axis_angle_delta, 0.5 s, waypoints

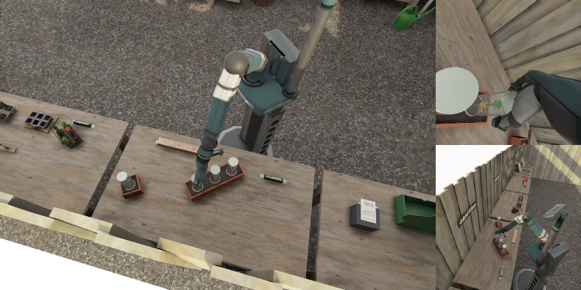R 574 324 185, 28 -19 -94, 55 84 0, 44, tips 15 6 124, 15 87 125, 6 43 72. Base. Camera 703 731 1376, -24 -39 -89, -88 48 2

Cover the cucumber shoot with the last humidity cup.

position: -0.1 0.0 3.2; rotation: -0.62 -0.46 -0.63 0.1; thumb: 0.0 0.0 0.0; index: 0.0 0.1 0.0; middle: 0.0 0.0 0.2
base: 0.0 0.0 0.0
